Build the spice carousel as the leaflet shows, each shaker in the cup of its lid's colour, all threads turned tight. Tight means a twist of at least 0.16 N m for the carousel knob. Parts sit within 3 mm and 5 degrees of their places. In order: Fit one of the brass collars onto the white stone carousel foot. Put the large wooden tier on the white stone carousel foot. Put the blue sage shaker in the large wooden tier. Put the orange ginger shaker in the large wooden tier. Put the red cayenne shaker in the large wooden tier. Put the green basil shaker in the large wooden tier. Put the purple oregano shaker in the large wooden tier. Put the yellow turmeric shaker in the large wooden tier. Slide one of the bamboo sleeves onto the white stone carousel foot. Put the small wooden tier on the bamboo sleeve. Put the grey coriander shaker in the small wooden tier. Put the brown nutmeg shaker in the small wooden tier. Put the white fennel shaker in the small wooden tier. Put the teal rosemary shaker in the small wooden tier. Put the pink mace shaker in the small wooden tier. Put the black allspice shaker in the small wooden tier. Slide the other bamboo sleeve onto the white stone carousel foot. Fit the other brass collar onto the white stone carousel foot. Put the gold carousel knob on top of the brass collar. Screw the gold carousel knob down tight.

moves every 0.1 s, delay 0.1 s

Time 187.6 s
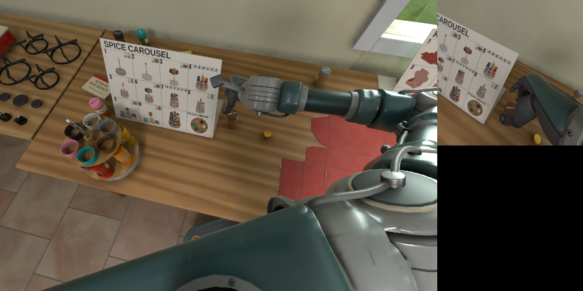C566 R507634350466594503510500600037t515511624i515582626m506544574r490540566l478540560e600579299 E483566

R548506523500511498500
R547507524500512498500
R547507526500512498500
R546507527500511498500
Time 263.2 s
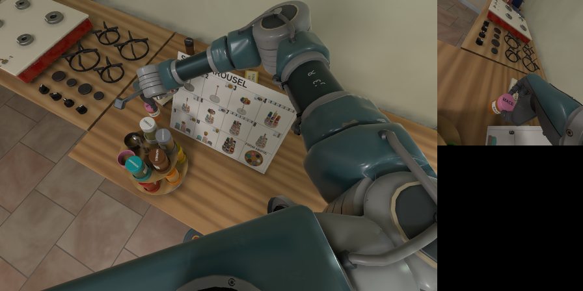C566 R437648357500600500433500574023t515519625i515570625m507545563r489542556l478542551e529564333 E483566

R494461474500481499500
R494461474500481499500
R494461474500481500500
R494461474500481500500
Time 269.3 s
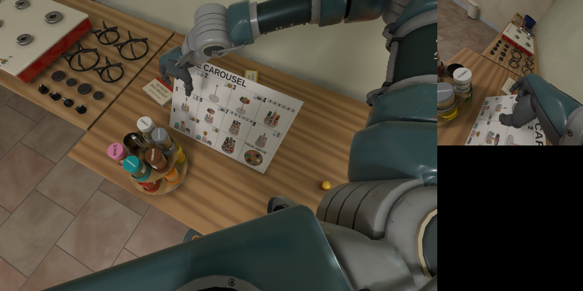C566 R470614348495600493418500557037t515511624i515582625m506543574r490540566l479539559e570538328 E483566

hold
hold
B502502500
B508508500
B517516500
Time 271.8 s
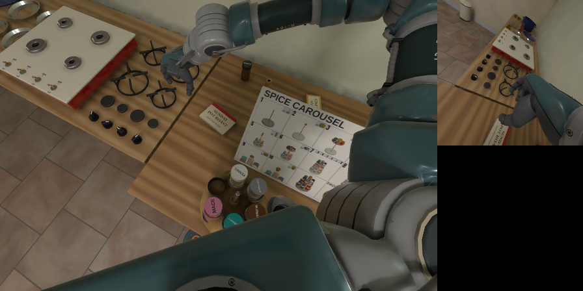C566 R470614348495600493418500557037t515511624i515582625m506543574r490540566l479539559e570538328 E483566

hold
hold
R505499505500503500500
R511501513500506501500
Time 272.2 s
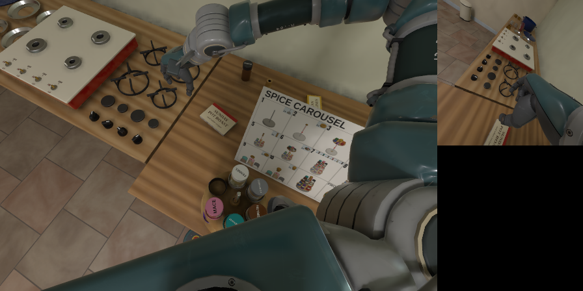C566 R470614348495600493418500557037t515511624i515582625m506543574r490540566l479539559e570538328 E483566

R520511522499511501500
R527522529499515501500
R531527535499517501500
R533525538499518501500
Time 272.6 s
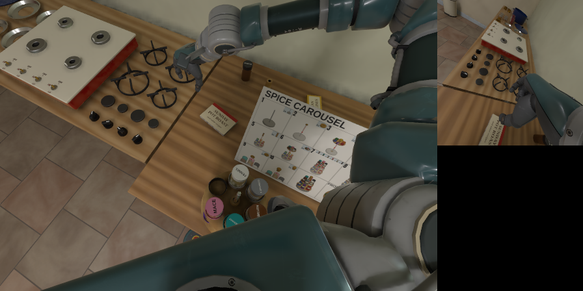C566 R478619357493599492428500569037t515511624i515582625m506543574r490540566l479539559e575542326 E483566

R534522538499518502500
R534520538499519502500e508512496
R535520539499519502500e504509499
R534520539500519501500
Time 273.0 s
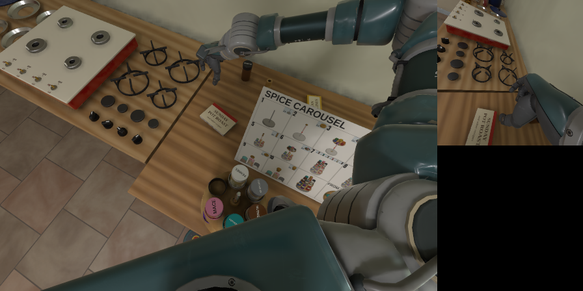C566 R492629374488599492449500586037t515511624i515582625m506543574r490540566l479539559e580548324 E483566

R535519539500519501500
R535519538500519502500
R535520538500519502500
R534520538500519502500
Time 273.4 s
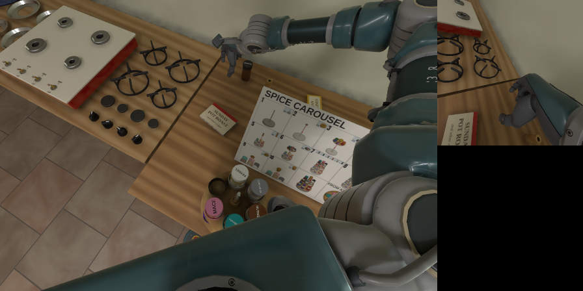C566 R507638391484599495474500597037t515511624i515582625m506543574r490540566l479539559e580553323 E483566

R534518539500519502500
R533517538501519502500
R529517532501516501500
R522517523501512500500
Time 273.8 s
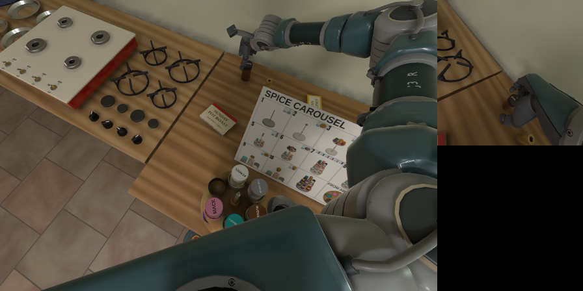C566 R521646408480598500502501600037t515511624i515582625m506543574r490540566l479539559e576559325 E483566

R511514513501507500500
R504510505501503500500
R500505500
hold
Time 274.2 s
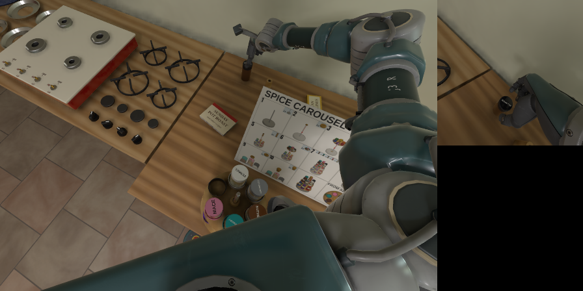C566 R528653416480598502513500599037t515511624i515582625m506543574r490540566l479539559e571564326 E483566

hold
hold
hold
R499499497
hold
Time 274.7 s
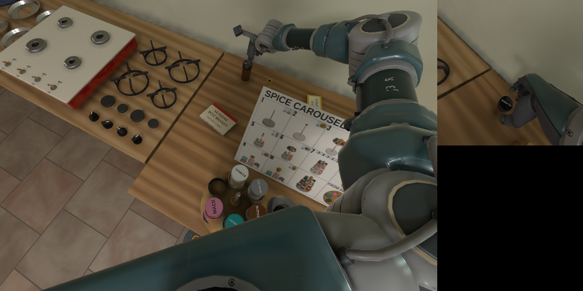C566 R528653416480598503513500599037t515511624i515582625m506543574r490540566l479539559e570564327 E483566

hold
hold
R502505501
R504511503t500503500i500497500
R503515502t500505500i500495500
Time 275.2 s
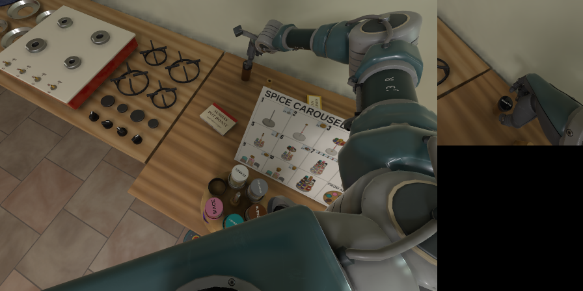C566 R528654416480598503513500599037t515511624i515582625m506543574r490540566l479539559e570565327 E483566

R501513500
R500511498t500504500i500495500
R499507498t500504500i500495500
R499503498i500495500
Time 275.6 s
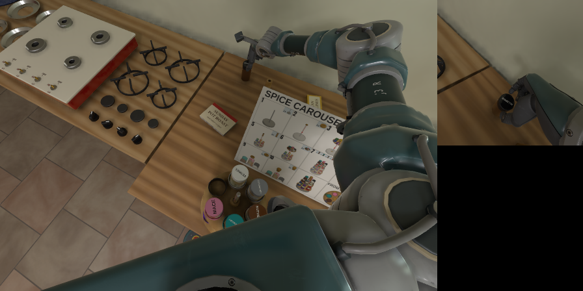C566 R529660417480598503513500599030t515516624i515577625m506543574r490540566l479539559e567569327 E483566

Rt500504500i500495500
Rt500504500i500495500
Rt500501500i499500500
Rt500506499i500494499
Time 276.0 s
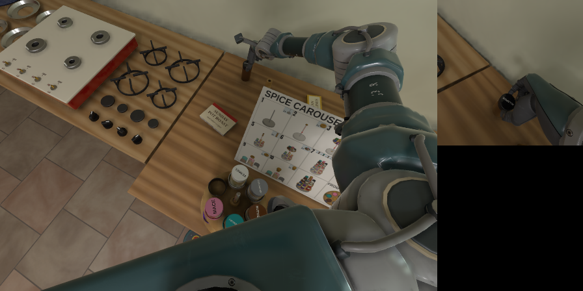C566 R529661417480598503513500599024t515519625i515573626m506543574r490540566l479539559e566570327 E483566

Rt501513497i502487497m500500497r500500497l501500498
Rt501519496i502481495
Rm500500497r500500497l501500497
R499498497t501519496i502481495m500500497r500500497l501500497
